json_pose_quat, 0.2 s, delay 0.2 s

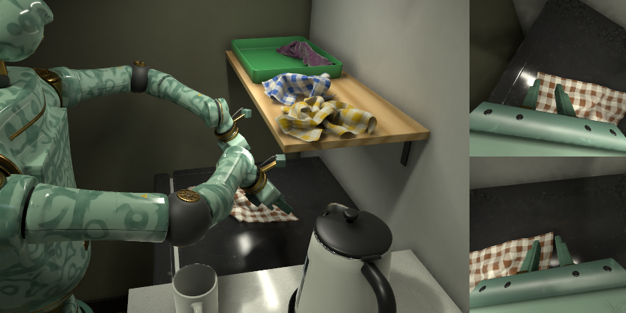R 647 38 58, 65 12 -75, 18 -98 0, 29. L 602 269 68, 46 11 -88, 24 -97 1, 30. Base. Camera 348 -768 679, 18 86 -48, 98 -21 -1
{"right": {"position": [0.647, 0.038, 0.058], "rotation": [0.032, -0.930, -0.087, -0.355], "gripper": 0.029}, "left": {"position": [0.602, 0.269, 0.068], "rotation": [0.026, -0.963, -0.117, -0.243], "gripper": 0.030}, "base": [0.000, 0.000, 0.000]}

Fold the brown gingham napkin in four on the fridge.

{"right": {"position": [0.664, 0.051, 0.043], "rotation": [0.020, -0.939, -0.066, -0.337]}, "left": {"position": [0.618, 0.280, 0.045], "rotation": [0.027, -0.964, -0.128, -0.230]}}
